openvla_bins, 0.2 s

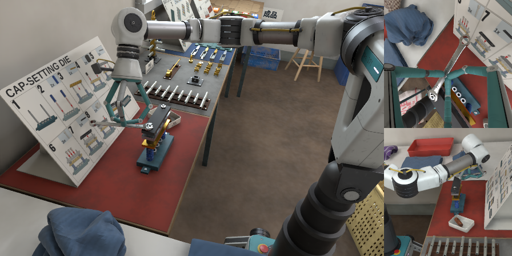R -188 15 749, -8 99 14, -4 -15 99, 4, tips 0 -16 167, 4 2 166, -4 2 166. Base. Camera 597, 9 -79 -60

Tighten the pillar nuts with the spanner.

128 126 131 127 140 136 10 128 128 128 128 128 128 128 128 128 128 128 128
